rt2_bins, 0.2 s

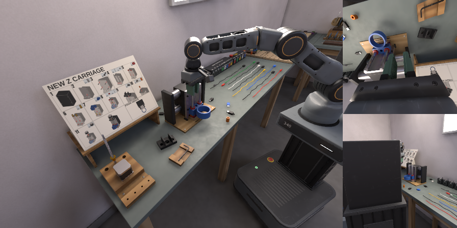R 582 -288 262, 1 -1 -100, 94 34 0, 19. Base. Camera 921 276 637, -29 -74 -61, -90 42 -8

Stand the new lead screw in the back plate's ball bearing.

0 128 128 128 128 128 128 205 133 128 132
